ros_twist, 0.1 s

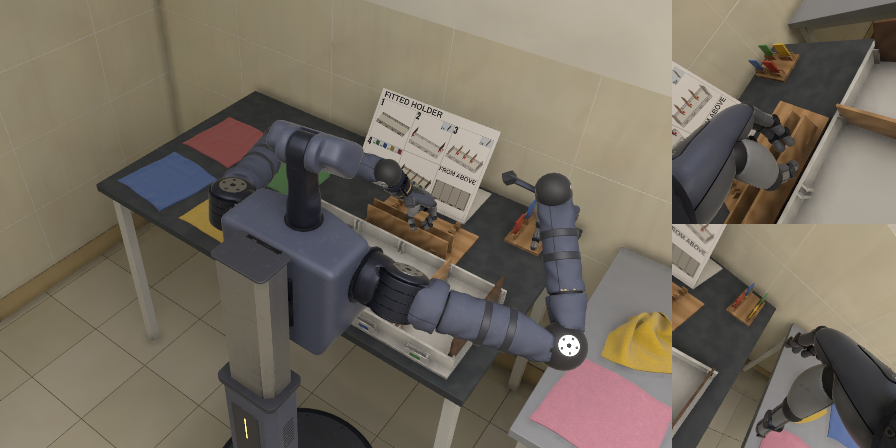R 485 -370 319, 0 0 -100, 100 0 0, 96, tips 15 -12 123, 21 106 124, 4 106 125, -13 107 122, -28 104 102. L 528 -30 125, -1 -3 -100, -84 55 -1, 17, tips 15 -31 124, 24 -63 125, 7 -63 125, -10 -40 66, -21 -39 59. Base. Camera -742 -638 1336, 62 43 -66, 59 -81 2

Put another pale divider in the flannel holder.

right_twist: {linear: {x: 0.000, y: 0.000, z: 0.000}, angular: {x: 0.00, y: 0.00, z: 0.00}}
right_gripper: {position: 0.096}
right_thumb: {thumb_x: 0.000, thumb_y: 0.000, thumb_z: 0.000}
right_index: {index_x: 0.000, index_y: 0.000, index_z: 0.000}
right_middle: {middle_x: 0.000, middle_y: 0.000, middle_z: 0.000}
right_ring: {ring_x: 0.000, ring_y: 0.000, ring_z: 0.000}
right_little: {little_x: 0.000, little_y: 0.000, little_z: 0.000}
left_twist: {linear: {x: 0.096, y: 0.075, z: 0.004}, angular: {x: 0.05, y: 0.02, z: 0.68}}
left_gripper: {position: 0.017}
left_thumb: {thumb_x: 0.000, thumb_y: 0.000, thumb_z: 0.000}
left_index: {index_x: 0.000, index_y: 0.000, index_z: 0.000}
left_middle: {middle_x: 0.000, middle_y: 0.000, middle_z: 0.000}
left_ring: {ring_x: 0.000, ring_y: 0.000, ring_z: 0.000}
left_little: {little_x: 0.000, little_y: 0.000, little_z: 0.000}
cmd_vel: {linear: {x: 0.000, y: 0.000}, angular: {z: 0.00}}
